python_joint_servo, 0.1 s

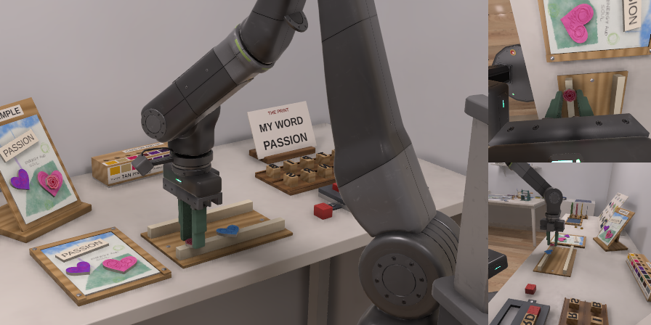R joints -42 27 103 0 50 114, 399 216 40, 0 0 -100, 95 30 0, 27. Torso joints 349. Camera -733 503 603, 89 -30 -35, -31 -95 1
arm.servo_j([-0.728, 0.476, 1.793, 0.004, 0.871, 1.992])
arm.gripper.move(0.027)
torso.move(0.349)

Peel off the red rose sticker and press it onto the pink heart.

arm.servo_j([-0.737, 0.456, 1.775, 0.003, 0.910, 2.002])
arm.gripper.move(0.019)
